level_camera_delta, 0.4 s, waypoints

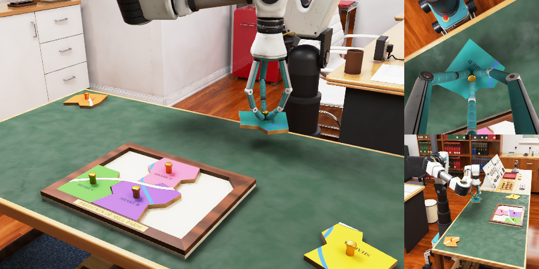R 152 394 980, 0 100 0, 5 0 -100, 6, tips 0 -9 197, 8 5 198, -8 5 199. Base. Camera 471, 0 41 91, 100 0 0

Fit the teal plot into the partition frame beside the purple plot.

R502500500501500501538t500528488i463477478m537477477 B500571500
